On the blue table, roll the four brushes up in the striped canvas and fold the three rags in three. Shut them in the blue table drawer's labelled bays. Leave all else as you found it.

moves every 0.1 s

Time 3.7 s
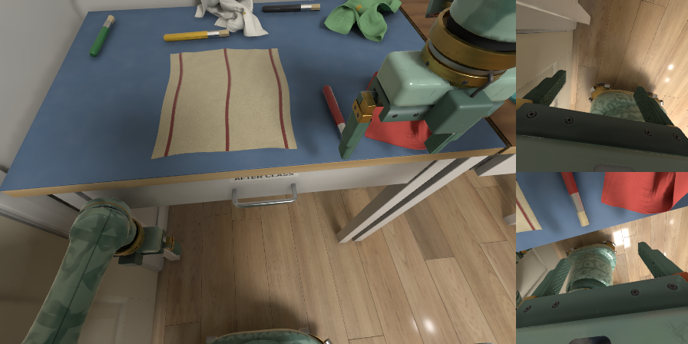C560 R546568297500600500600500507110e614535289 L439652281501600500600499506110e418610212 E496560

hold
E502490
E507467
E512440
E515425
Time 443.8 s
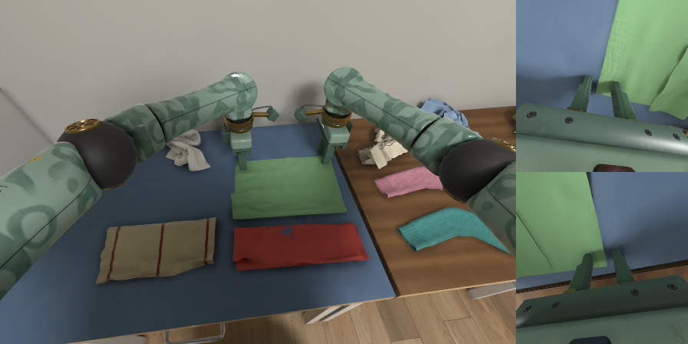C552 R550631363501600495491505599032e579566301 L492630358500600496509496401032e448561305 E500552

L500502499
R500502499500500500496 L500502499499500499496
hold
R500502499499500500496 L500502499500500500496
hold
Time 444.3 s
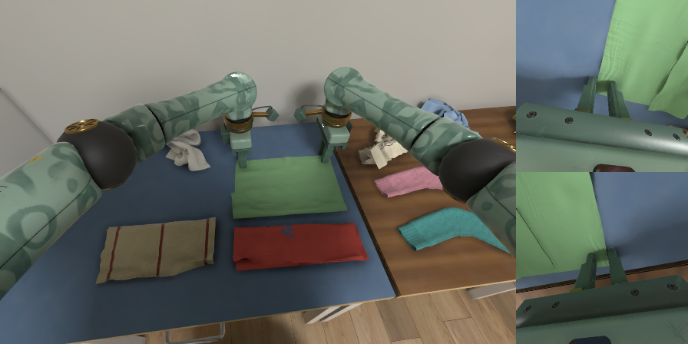C552 R550631363501600495491505599020e579566301 L492630358501600495509495401020e448561305 E500552

R499502500500500500496 L500502500500500500496
hold
R500502500500500500496 L500502499499500500496
hold
R500502500500500500496 L500502500500500500497
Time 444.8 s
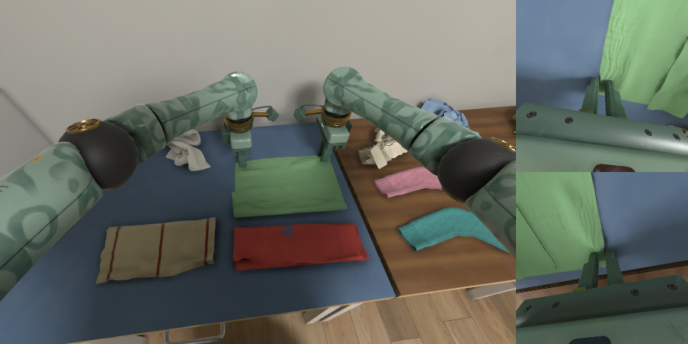C552 R550631363501600495491505599010e578566301 L492630358500600495509495401009e448561305 E500552

hold
R500503499500500500497 L500502500500500500497
hold
R500502500500500501497 L500503500500500500497
hold
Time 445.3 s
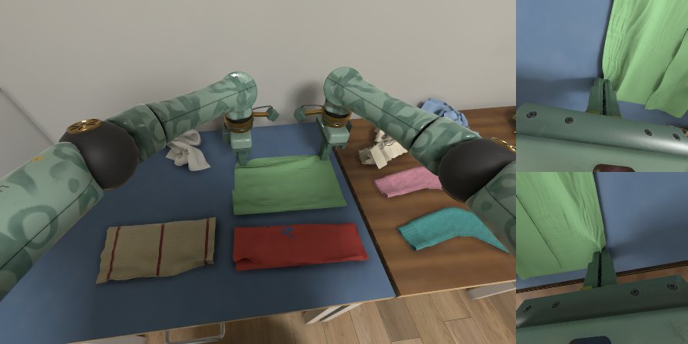C552 R550631363501600495490505599002e579566301 L492630359500600495509495401002e448561305 E500552

hold
R500503499 L499502499
hold
R501503498500500500506 L500502499500500500506
R501502498 L500502498
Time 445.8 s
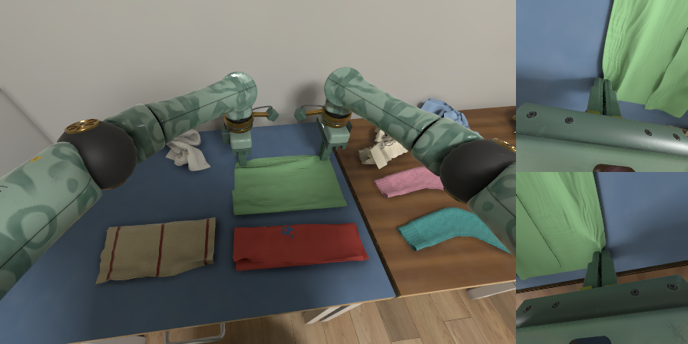C552 R550631363500600495490505599002e579566301 L492630358501600495509495401002e448561305 E500552

R501502497 L500502497
R500503497
R500503497 L500502497
R500502497 L500502497
R501502496499500500500 L499503497
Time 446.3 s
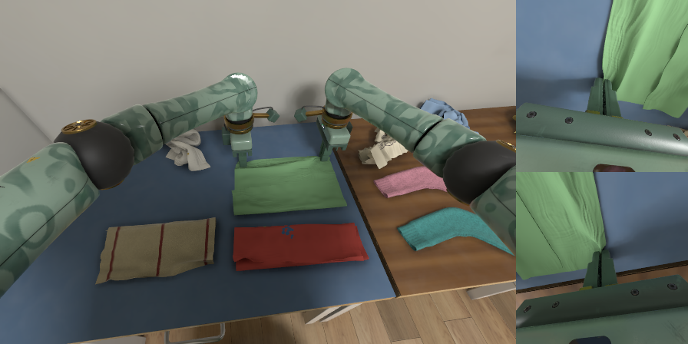C552 R550631362500600496490504599002e580567300 L492630357501600495509495401002e447562304 E500552

R501503496 L499502497
L500502496
R501503497
R501502496 L500503497
hold
